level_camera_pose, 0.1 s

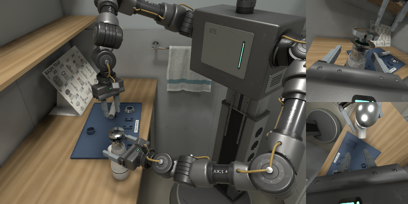R -167 489 697, 3 100 -8, -73 -3 -69, 40. L -148 572 600, -85 5 52, 53 0 85, 92. Base. Camera 729, -1 54 84, 100 2 0
R458622424503600492427497431040 L463643400415505552553500585092 B500500500

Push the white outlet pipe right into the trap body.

R455627439505599489419497441040 L463654400415510551552500586092
